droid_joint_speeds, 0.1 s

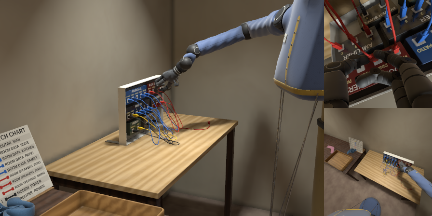R joints 33 83 -52 112 -32 -44 59, 753 -661 1089, 68 -29 -67, 66 64 40, 0, tips 0 -29 170, 15 -2 170, -15 -25 119. Torso joints 920. Base. Camera 825 1847 1573, -4 -97 -23, -100 4 0

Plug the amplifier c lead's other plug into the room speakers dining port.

[0.00, 0.00, 0.00, 0.00, 0.00, 0.00, 0.00, 1.00, 0.000, 0.000, 0.000, 0.000, 0.000, 0.000, 0.000, 0.000, 0.000, 0.000, 0.000, 0.000, 0.00]
